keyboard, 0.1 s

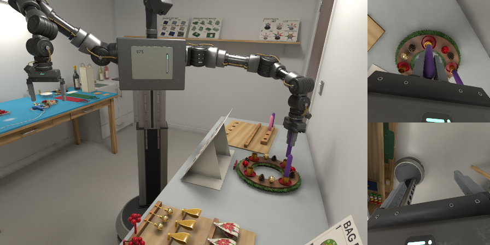R -572 270 974, 0 100 0, -99 0 -16, 110. L 549 481 1052, 0 100 0, 18 0 -98, 20. Base. Camera 645, 1 35 94, 100 -3 0

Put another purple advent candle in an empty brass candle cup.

L> a1 f3 x20
